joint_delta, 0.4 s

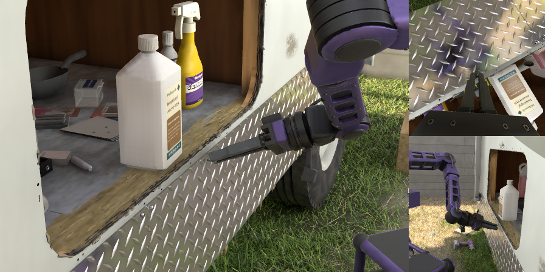R joints -84 89 -47 119 -2 -87 87, 415 395 -12, 45 81 -37, -60 59 54, 7. Torso joints 59. Camera -585 794 461, 87 -32 -37, -35 -94 0

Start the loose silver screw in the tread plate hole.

R498498491496496507508497 T496
